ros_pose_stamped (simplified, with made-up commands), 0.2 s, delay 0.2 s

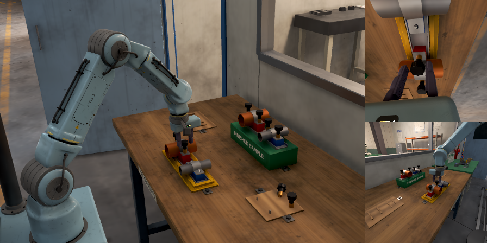R 523 200 99, 0 0 -100, -99 -16 0, 37. Base. Camera 99 -1048 774, 30 86 -41, 93 -35 -6
pose: {position: {x: 0.5229, y: 0.2004, z: 0.0985}, orientation: {x: -0.763, y: 0.646, z: -0.001, w: 0.001}}
gripper: {position: 0.0374}
base: {forward: 0.0000, left: 0.0000, turn_left: 0.000}

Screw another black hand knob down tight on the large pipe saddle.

pose: {position: {x: 0.5319, y: 0.1913, z: 0.0978}, orientation: {x: -0.961, y: 0.276, z: -0.001, w: 0.001}}
